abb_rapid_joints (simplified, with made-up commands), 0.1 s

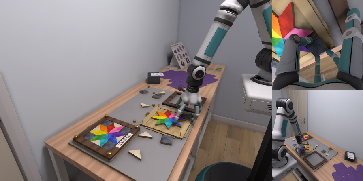R joints -25 22 137 -6 18 -143, 397 152 42, 7 0 -100, -99 9 -7, 58, tips 0 -36 146, 104 -34 137, 22 30 147, -22 30 147, -106 -34 135. Torso joints 694. Base. Camera 296 937 520, 43 -81 -40, -89 -46 -3
MoveAbsJ [-25.5,21.7,136.5,-6.1,18.4,-143.5], v10, fine, tool0;
g_MoveTo 58.0;
Set_thumb [0.0,-36.4,146.5];
Set_index [103.7,-33.8,137.0];
Set_middle [22.0,30.2,146.9];
Set_ring [-21.6,30.3,146.6];
Set_little [-105.6,-33.6,135.0];
Set_torso [693.5];
Set_base [0.0,0.0,0.0];

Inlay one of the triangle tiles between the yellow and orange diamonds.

MoveAbsJ [-26.6,20.8,137.9,-14.4,15.3,-134.4], v400, fine, tool0;
g_MoveTo 61.3;
Set_thumb [0.0,-37.8,146.5];
Set_index [106.9,-34.3,134.9];
Set_middle [22.7,32.2,146.8];
Set_ring [-22.4,31.3,146.6];
Set_little [-107.1,-34.1,133.6];
Set_base [-0.1,0.0,0.0];
